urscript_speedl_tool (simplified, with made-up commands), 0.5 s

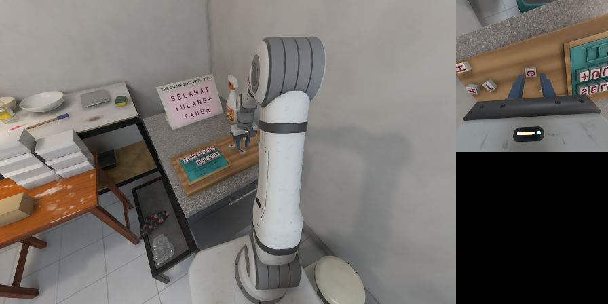R 70 550 573, -1 100 -1, -94 -1 -35, 34. Base. Head -17 46. Camera 637, 0 72 69, 100 0 0

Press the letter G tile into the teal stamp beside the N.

speedl(in_tool([0.000, -0.004, 0.012, 0.00, -0.01, 0.03]), a=5)
rq_move(177)
set_base([0.000, 0.000, 0.000])
set_head([0.00, 0.00])
